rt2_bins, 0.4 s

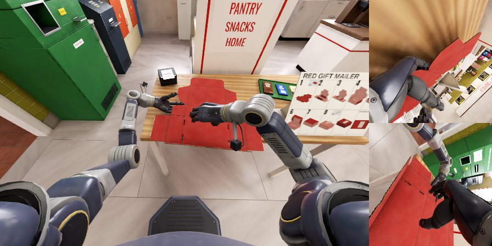R 441 -86 923, 44 -1 -90, 22 97 9, 74, tips 15 2 124, 21 91 125, 4 91 125, -13 92 122, -27 90 109. L 622 27 889, -7 -95 31, -27 31 91, 96, tips 15 12 123, 21 -106 124, 4 -106 125, -13 -107 122, -28 -104 102. Base. Head 0 52. Camera 109 -1 1344, 61 0 -79, 0 -100 0

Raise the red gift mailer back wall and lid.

0 134 134 105 107 113 156 41 128 126 128 128 130 128 128 130 128 128 129 128 128 129 128 128 128 128 128 128 128 0 128 128 128 128 127 127 128 128 128 128 128 128 128 128 128 128 128 128 128 128
